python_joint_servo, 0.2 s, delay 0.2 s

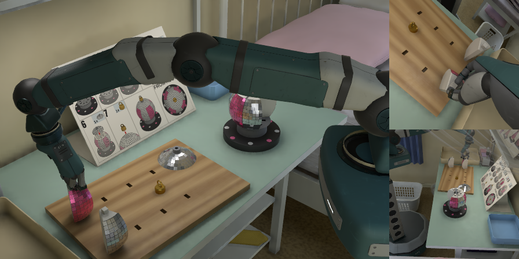R joints 8 74 40 76 -146, 705 -122 129, 31 -38 -87, -69 54 -48, 0, tips 17 49 120, 17 71 108, 6 44 74. Torso joints 691. Base. Camera 351 735 833, 5 -84 -55, -100 -5 -1
arm.servo_j([0.139, 1.292, 0.691, 1.331, -2.553])
arm.gripper.move(0.000)
arm.move_thumb(0.017, 0.049, 0.120)
arm.move_index(0.017, 0.071, 0.108)
arm.move_middle(0.006, 0.044, 0.074)
torso.move(0.691)
base.move(0.000, 0.000, 0.000)

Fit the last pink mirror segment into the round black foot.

arm.servo_j([0.139, 1.254, 0.754, 1.289, -2.553])
arm.move_thumb(0.018, 0.055, 0.117)
arm.move_index(0.017, 0.068, 0.107)
arm.move_middle(0.006, 0.044, 0.073)
